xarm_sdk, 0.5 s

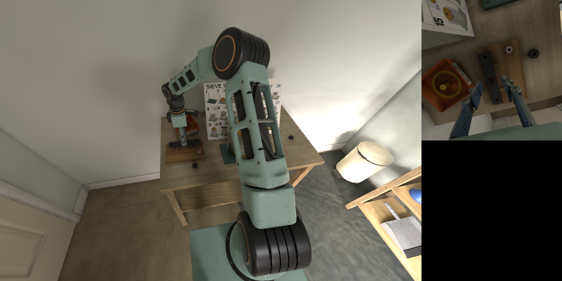R 555 168 68, -1 -1 -100, -100 -1 1, 51. Base. Head -10 50. Camera -4 122 692, 63 -11 -77, -17 -98 0
arm.set_servo_cartesian([554.7, 167.5, 68.4, 179.5, -0.4, -89.6])
arm.set_gripper_position(317)
base.move(0.0, 0.0, 0.0)
head.move(-10.0, 50.0)

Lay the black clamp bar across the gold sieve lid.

arm.set_servo_cartesian([555.3, 168.1, 61.9, 179.9, -0.2, -89.6])
base.move(-0.1, 0.0, 0.0)
